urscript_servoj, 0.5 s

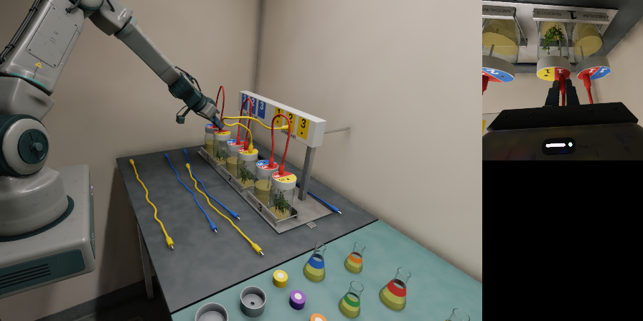R joints -59 40 -33 105 -39 -1 67, 627 313 169, 69 14 -71, -20 98 0, 12. Torso joints 596. Base. Camera 231 -598 495, 44 79 -43, 89 -46 6
servoj([-1.0261, 0.6962, -0.5722, 1.8352, -0.6778, -0.0224, 1.1779])
rq_move(227)
set_torso([0.596])
set_base([0.000, 0.000, 0.0000])

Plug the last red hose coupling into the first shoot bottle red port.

servoj([-0.9388, 0.7280, -0.4700, 1.7996, -0.6912, 0.0097, 1.1658])
rq_move(255)
set_torso([0.594])
